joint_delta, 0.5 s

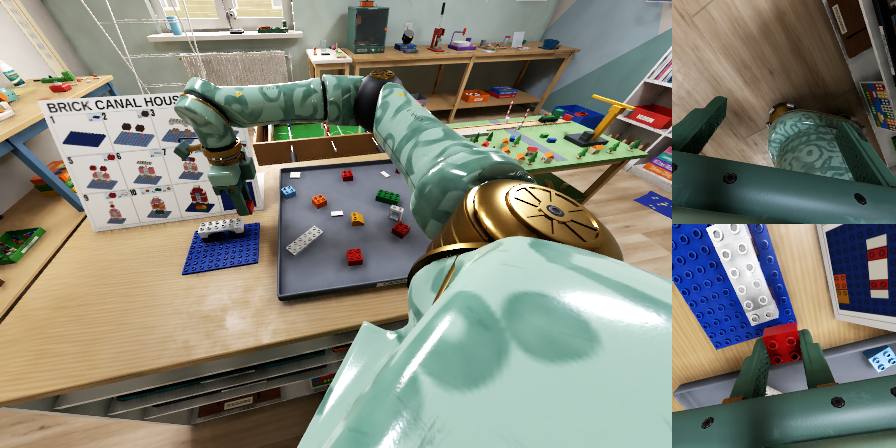R joints 112 50 -96 93 -121 108 -30, 565 -291 883, -1 0 -100, 62 -79 0, 30. L joints 30 44 -40 121 86 -123 93, 396 239 666, 0 0 -100, 0 -100 0, 110. Torso joints 196. Base. Head -58 46. Camera 175 -68 1229, 37 -59 -72, -85 -53 0

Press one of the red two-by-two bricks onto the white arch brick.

R473439504469500470494489 L500500501499500501499500 B500500500
